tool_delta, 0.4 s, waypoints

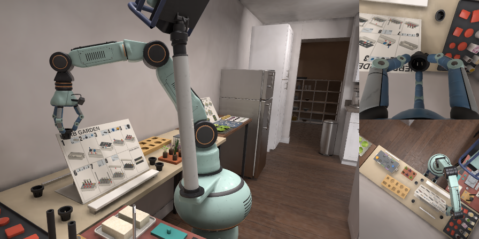R -439 221 876, -1 100 -1, -82 -2 -57, 42, tips 0 -29 146, 24 14 146, -25 14 146. Base. Camera 517, 1 19 98, 100 -3 0

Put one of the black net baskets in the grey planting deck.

R440382426501499509485t500508497i489494496m511493496 B500500500
